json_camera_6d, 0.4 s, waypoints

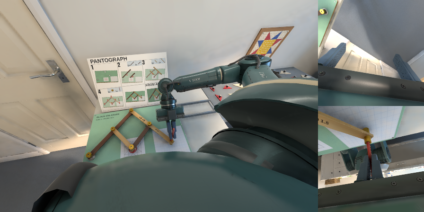R 57 126 467, 13 99 8, 98 -14 13, 6. L -531 114 167, 0 66 75, -82 43 -38, 110. Base. Head -35 49. Camera 530, 0 -66 -75
{"right": {"position": [0.057, 0.126, 0.467], "rotation": [-0.136, -0.062, 0.989, 0.982, -0.140, 0.126], "gripper": 0.006}, "left": {"position": [-0.531, 0.114, 0.167], "rotation": [0.569, 0.620, -0.539, -0.822, 0.427, -0.377], "gripper": 0.110}, "base": [0.000, 0.000, 0.000], "head": [-0.604, 0.851]}

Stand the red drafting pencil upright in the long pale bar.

{"right": {"position": [0.055, 0.126, 0.478], "rotation": [-0.137, -0.064, 0.989, 0.982, -0.139, 0.127], "gripper": 0.000}, "left": {"position": [-0.531, 0.114, 0.167], "rotation": [0.569, 0.620, -0.540, -0.822, 0.427, -0.377], "gripper": 0.110}, "base": [0.000, 0.000, 0.000], "head": [-0.604, 0.851]}
